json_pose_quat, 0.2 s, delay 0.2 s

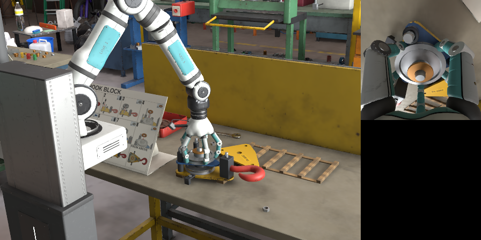R 435 -205 73, 0 0 -100, 95 -31 0, 96, tips 0 -59 146, 54 -18 146, 32 44 146, -32 44 146, -53 -18 146. Base. Camera -907 -1144 833, 74 57 -35, 59 -80 -4
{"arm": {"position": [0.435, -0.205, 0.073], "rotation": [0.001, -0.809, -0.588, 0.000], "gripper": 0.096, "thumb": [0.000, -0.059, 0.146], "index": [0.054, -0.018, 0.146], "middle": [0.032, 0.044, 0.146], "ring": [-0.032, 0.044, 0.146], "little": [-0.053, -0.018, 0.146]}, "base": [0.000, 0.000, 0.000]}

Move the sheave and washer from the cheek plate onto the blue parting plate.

{"arm": {"gripper": 0.095, "thumb": [0.000, -0.061, 0.146], "index": [0.054, -0.018, 0.147], "middle": [0.032, 0.044, 0.147], "ring": [-0.032, 0.044, 0.147], "little": [-0.053, -0.018, 0.147]}}
